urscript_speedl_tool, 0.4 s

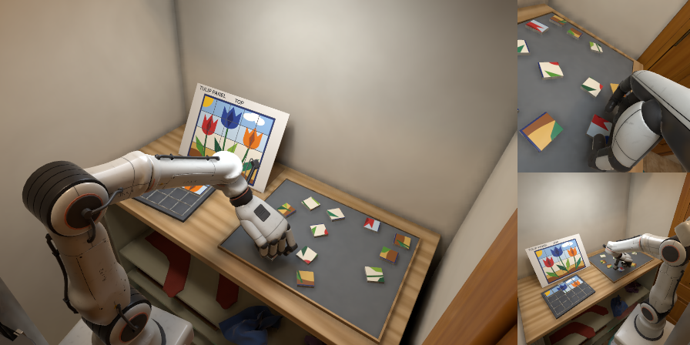R 67 822 677, 7 99 10, 80 0 -60, 30, tips 23 31 156, 23 102 158, 9 62 105, -14 57 94, -30 55 84. Base. Camera 858, 2 62 78, 100 -4 0

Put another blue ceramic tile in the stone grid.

speedl(in_tool([0.003, 0.004, 0.050, 0.00, 0.00, 0.04]), a=5)
rq_move(200)
set_thumb([0.000, 0.000, 0.000])
set_index([0.000, 0.000, 0.000])
set_middle([0.000, 0.000, 0.000])
set_ring([0.000, 0.000, 0.000])
set_little([0.000, 0.000, 0.000])
set_base([0.000, 0.000, 0.000])
